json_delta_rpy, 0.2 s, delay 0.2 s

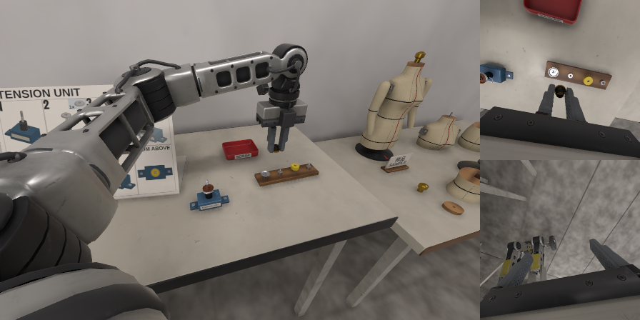R 303 -359 147, 0 0 -100, 0 -100 0, 110. L 519 249 121, -1 0 -100, 80 -60 -1, 21. Base. Head 38 36. Camera 109 54 395, 64 50 -58, 61 -79 0

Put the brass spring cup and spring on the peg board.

{"left": {"position": {"x": 4.0, "y": -1.8, "z": -15.5}, "grip": 0.14}}
